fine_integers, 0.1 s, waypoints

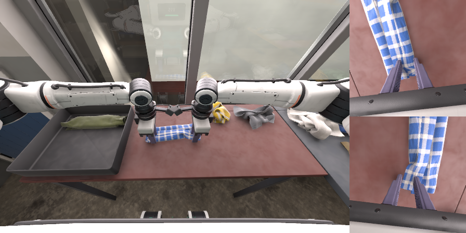R 432 -91 815, 5 0 -100, 100 2 5, 31. L 428 95 815, 5 0 -100, -100 -2 -5, 31. Base. Head 0 49. Camera 147 0 1276, 66 0 -75, 0 -100 0
43240,-9059,81540,21763,22150,572,3066,42758,9460,81543,-22179,21776,-534,3079,0,0,0,-25,8508

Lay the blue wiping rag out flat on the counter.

43239,-9060,82041,21718,22078,654,3086,42759,9460,81343,-22113,21710,-639,3100,1,-4,-1,-56,8505
